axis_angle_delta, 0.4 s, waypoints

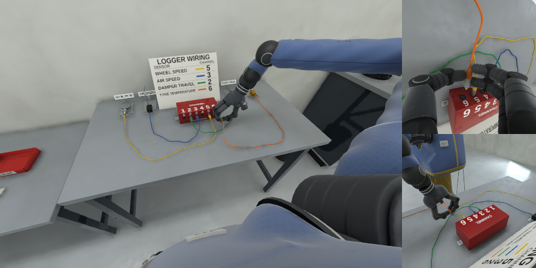R 613 -350 918, 5 45 -89, 3 89 46, 7, tips 0 -16 158, 15 13 160, -15 13 160. Camera 127 -38 1435, 62 -25 -74, -38 -93 0

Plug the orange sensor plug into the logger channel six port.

position: 3.5 0.1 -2.2; rotation: 0.97 -0.12 -0.21 5.9; gripper: 0.0; thumb: 0.0 0.7 -0.4; index: 0.0 -0.6 -0.3; middle: 0.0 -0.6 -0.3
